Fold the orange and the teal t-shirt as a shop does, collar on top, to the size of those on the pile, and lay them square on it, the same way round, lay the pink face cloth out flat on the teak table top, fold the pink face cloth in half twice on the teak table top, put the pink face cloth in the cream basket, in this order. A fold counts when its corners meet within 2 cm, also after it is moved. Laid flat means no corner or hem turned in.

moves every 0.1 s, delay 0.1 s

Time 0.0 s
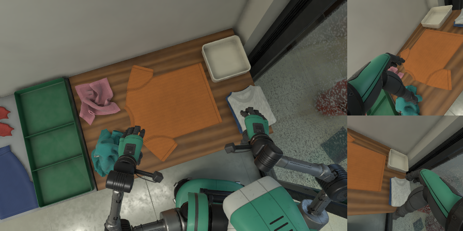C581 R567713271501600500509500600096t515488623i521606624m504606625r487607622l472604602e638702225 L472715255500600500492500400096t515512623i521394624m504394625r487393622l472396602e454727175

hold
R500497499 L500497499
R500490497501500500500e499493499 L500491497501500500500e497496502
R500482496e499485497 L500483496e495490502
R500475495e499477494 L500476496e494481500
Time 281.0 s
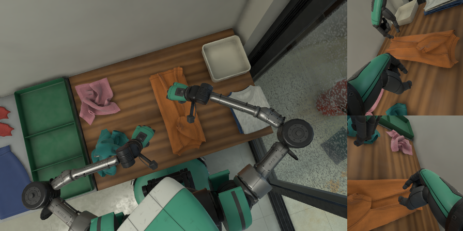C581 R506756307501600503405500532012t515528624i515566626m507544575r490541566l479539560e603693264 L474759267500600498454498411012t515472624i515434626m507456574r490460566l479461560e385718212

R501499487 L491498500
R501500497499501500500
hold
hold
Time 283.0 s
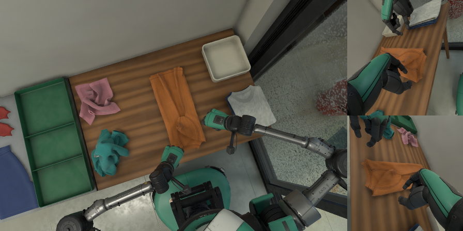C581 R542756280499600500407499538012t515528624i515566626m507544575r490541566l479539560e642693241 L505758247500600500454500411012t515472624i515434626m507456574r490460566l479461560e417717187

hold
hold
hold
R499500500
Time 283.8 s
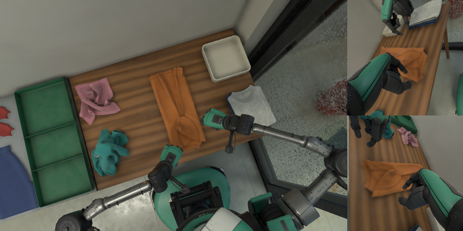C581 R541756280500600500407500538012t515528624i515566626m507544575r490541566l479539560e641693241 L505758247500600500454500411012t515472624i515434626m507456574r490460566l479461560e417717187

R493524485500505500500e497510506 L500523509500498500500
R489537478500507500500 L500534513500498500500
R487539476500508500500 L500537516500497500500
R488538477500507500500 L500536514500497500500
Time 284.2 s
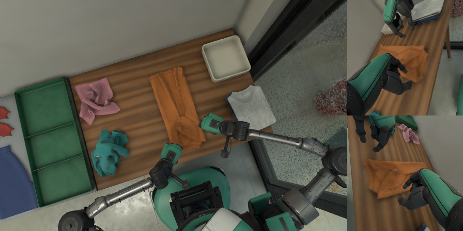C581 R539764276500600500410500543014t515526624i515567626m507544575r490541566l479539560e640696243 L505766251500600500456500410014t515474624i515433626m507456574r490460566l479461560e418720188

R490531481500506500500 L500530512
R494518488 L500517507501499500500
L500506502
R500500500
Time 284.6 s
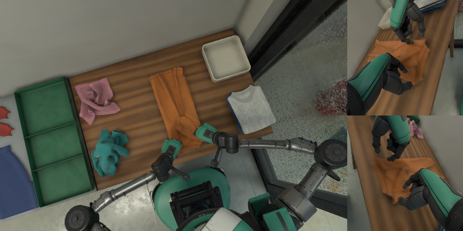C581 R535777268501600499413501550015t515526624i515567626m507544575r490541566l479539560e636700248 L505778256500600499459499409015t515474624i515432626m507456574r490460566l479461560e421726190

L501500499
hold
R500500500
hold
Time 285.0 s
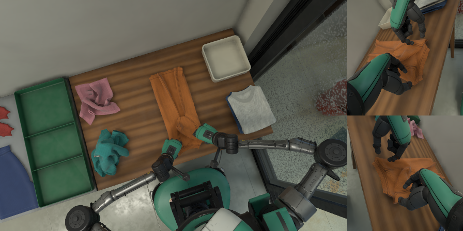C581 R535777268500600500413500550015t515526624i515567626m507544575r490541566l479539560e636700248 L505778255500600500459500409015t515474624i515432626m507456574r490460566l479461560e421726190

L500499501
hold
hold
hold
R499508502 L500508503
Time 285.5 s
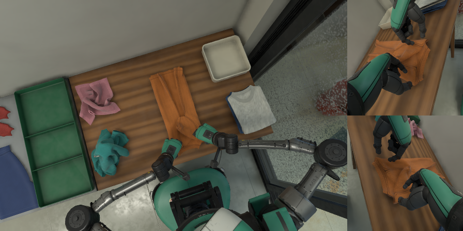C581 R535777268500600500413500550015t515526624i515567626m507544575r490541566l479539560e636700248 L505778256500600500459500409015t515474624i515432626m507456574r490460566l479461560e421726190

R499517504 L500516505
R499523503 L500522504
R500522501 L499521502e502506500
R500514500 L500514500
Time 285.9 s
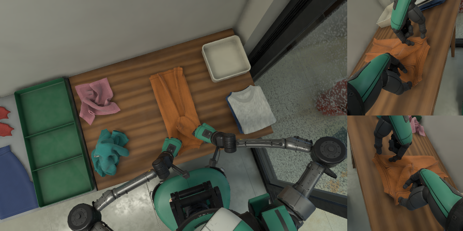C581 R535784269501600499413501550015t515526624i515567626m507544575r490541566l479539560e634702249 L505785257500600500459500409015t515474624i515432626m507456574r490460566l479461560e422729190

hold
hold
hold
Li499498500
Rt500503500i499497500 Lt500497500i499502500
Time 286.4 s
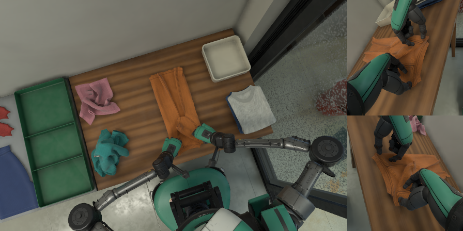C581 R534786269500600500413500550015t515526624i515567626m507544575r490541566l479539560e633704250 L505787257500600500459500409014t515474624i515433625m507456574r490460566l479461560e422729190

Rt500505500i500495500 Lt500495500i500504500
Rt500505500i500494500 Lt500495500
Rt500505500i501493500 Lt500495500i500505500
Rt500504500i501493500 Lt500496500i500505500
Rt500504500i501492500 Lt500495500i501506500
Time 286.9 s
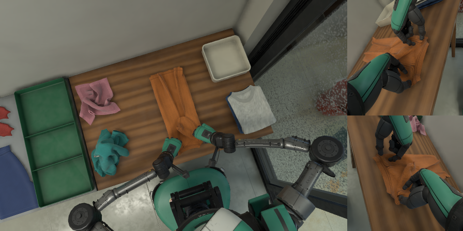C581 R534786269500600500413500550008t515531624i515563626m507544575r490541566l479539560e633704250 L505786258500600501459501409008t515469624i515436626m507456574r490460566l479461560e422729190

Rt500505500i501492499 L499502499t500495500i501507500
Rt500505500i501491499 Lt500495500i501507500
Rt500505500i501492499 Lt500495500
Rt500505500i501493499 Lt500495500i500503499
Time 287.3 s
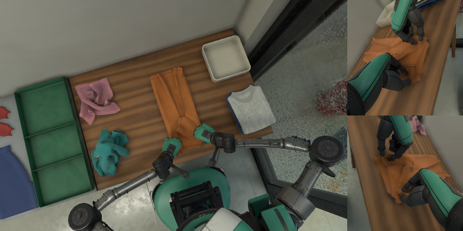C581 R534786269500600500413500550000t515536625i516556626m507544575r490541566l479539560e633704250 L505786258500600501459501409001t515464625i515440627m507456574r490460566l479461560e422729190

Rt500506500i501493498 Lt500494500
Rt500508499 Lt500493500
Rt500508498m500500499 Lt500493499
Rt501514495i502488496m500500497r500500498l500500498 Lt500494499
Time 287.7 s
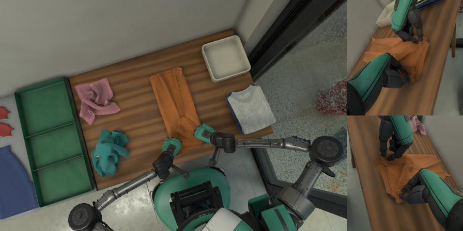C581 R535786269500600500413500550000t515537626i516552626m507544575r490541566l479539560e633704250 L505786258500600501459501409000t515459625i515440626m507456574r490460566l479461560e422729190

Rt502520492i504481492r500500497l501500497 Lt501493497i502510497r500500499l500500499
Rt502522491i504480491m500500497 Lt502488495i503516495m500500497r500500497l500500498
Rm500500497r500500497l501501497 Lt502485493i504520493l501500497
Rm500500497r500500497 Li503517493m500500497r500500497
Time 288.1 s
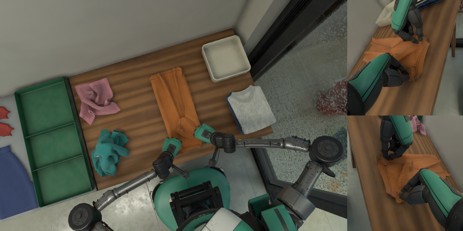C581 R535786269500600500413500550000t515537625i516552626m507544572r490540564l479539557e633704250 L505786258500600500459500409000t515454624i516444625m507456573r490460565l479461559e422729190

Ri504480492m500500497r500500497l500500498 Lm500500497r500500497l501499497
Rm500500497r500500497l500500498 Lm500500497r500500497
Rt502521492m500500497l500500498 Lm500500497r500500497l500500498
Rm500500497r500501497l500501498 Lm500500497r500500497l500500498
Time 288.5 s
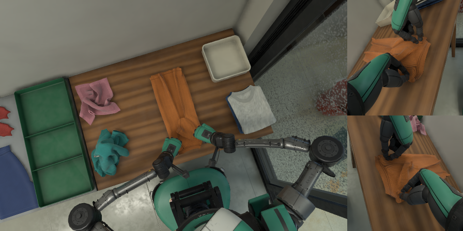C581 R535786269500600500413500550000t515537625i517551625m507544568r490540560l479540554e633704250 L505786258500600500459500409000t515453623i518445625m507456569r490460561l479460555e422729190

Rm500500497l500501498 Lm500500497l500500498
Rr500501498 Lm500500497r500499497l500499498
Rm500501498r499501498l500501499 Lm500500497
Rl500501499 Lm500499498l500499499
